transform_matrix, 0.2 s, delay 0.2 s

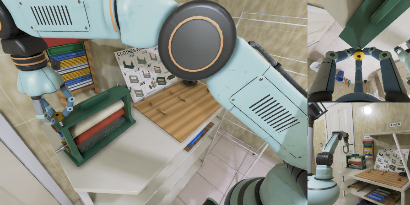R 521 356 232, 0 0 -100, -92 -39 0, 23, tips 0 -18 146, 17 10 146, -18 10 147. Base. Camera 102 371 524, 57 -56 -60, -68 -73 3
matrix: 0.387 -0.922 -0.001 0.521 -0.922 -0.387 0.004 0.356 -0.004 -0.001 -1.000 0.232; gripper: 0.023; thumb: 0.000 -0.018 0.146; index: 0.017 0.010 0.146; middle: -0.018 0.010 0.147
base: 0.000 0.000 0.000

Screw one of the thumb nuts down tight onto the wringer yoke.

matrix: 0.387 -0.922 0.000 0.522 -0.922 -0.387 0.004 0.355 -0.004 -0.002 -1.000 0.223; gripper: 0.008; thumb: 0.000 -0.006 0.140; index: 0.002 0.002 0.138; middle: -0.001 -0.001 0.137
